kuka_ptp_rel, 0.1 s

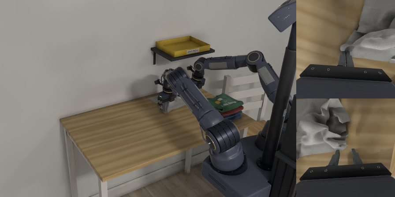R joints 7 64 31 56 -54 63 -155, 677 -134 52, 21 4 -98, 8 -100 -2, 38. L joints -7 69 14 52 -41 64 -137, 658 75 21, 12 3 -99, 21 -98 -1, 2. Torso joints 436. Base. Camera -737 1049 985, 75 -46 -47, -51 -86 2

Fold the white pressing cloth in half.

R: PTP_REL {A1 0.65, A2 0.39, A3 0.69, A4 -0.18, A5 0.16, A6 -0.46, A7 -2.92}
L: GRIP(5.3)
